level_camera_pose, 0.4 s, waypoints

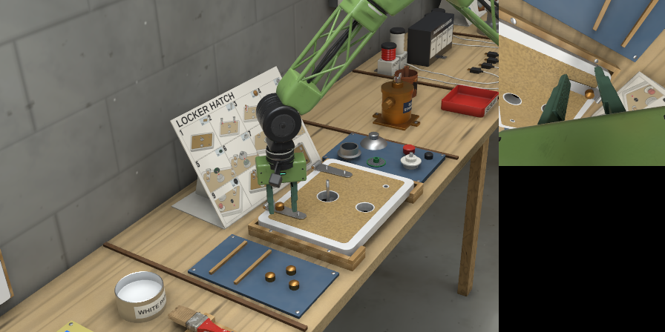R 20 893 1385, 0 100 -1, -100 0 -8, 43. Base. Camera 979, -3 48 87, 100 7 0
R505723596500600499400500492043 B500500500

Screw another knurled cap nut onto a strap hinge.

R506724588500600499422500438050
